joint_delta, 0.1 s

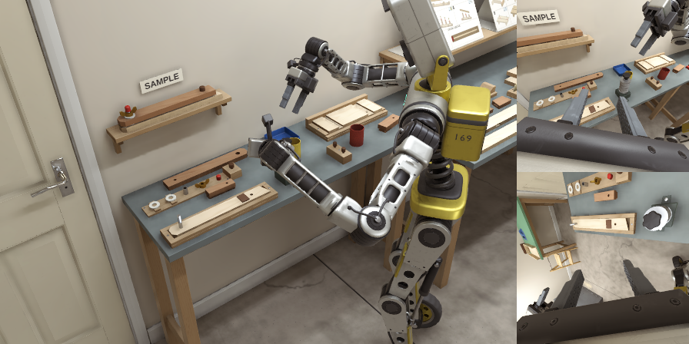R joints 70 16 -44 101 -111 94 94, 475 26 1174, 29 55 -78, -32 -71 -62, 66. L joints 29 68 -3 101 -60 70 -56, 467 296 1199, 46 -79 -41, -89 -40 -22, 48. Torso joints 479. Base. Camera -14 1486 2030, 32 -75 -59, -94 -35 -6

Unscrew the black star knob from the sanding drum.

R505474463427473559660500 L614430381446445536502500 B500500500
